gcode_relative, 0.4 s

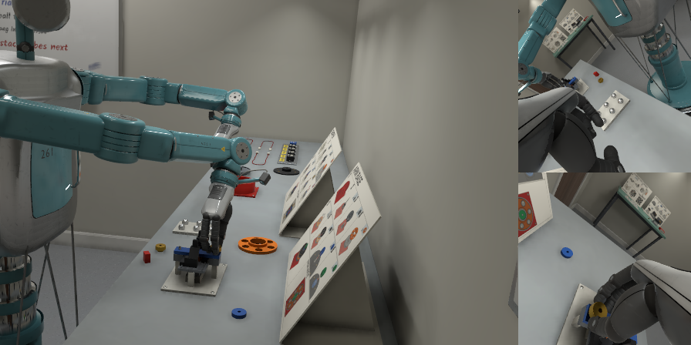R 555 -80 84, 0 0 -100, -26 -97 0, 17, tips 15 30 124, 24 63 125, 6 62 125. L 469 397 146, 0 0 -100, 18 98 0, 20, tips 17 -22 106, 17 -72 107, 6 -43 74. Base. Camera 733 -1152 533, -8 97 -24, 99 10 7

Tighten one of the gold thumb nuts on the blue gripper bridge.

T1 G91 G1 X0.2 Y-0.2 Z0.9 A0.0 B0.0 C18.8 S22.2
T1 M100 (thumb) -1.4 -15.8 4.0
T1 M100 (index) 1.5 10.8 2.4
T1 M100 (middle) 0.0 9.0 2.4
